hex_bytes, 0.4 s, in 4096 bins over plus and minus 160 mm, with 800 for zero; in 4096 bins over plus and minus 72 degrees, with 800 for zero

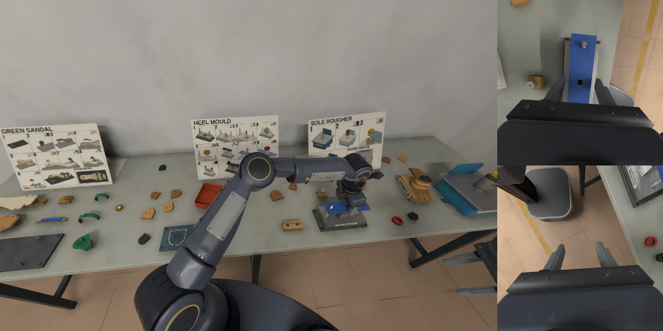R 539 533 124, -33 94 9, 27 0 96, 60. L 383 604 384, 27 96 2, 10 -1 -99, 58. Base. Camera 710, 0 71 71, 100 0 0

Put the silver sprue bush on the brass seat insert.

92C93E86F7AF8098BF9E97B77D86958097FC7F4798800800800
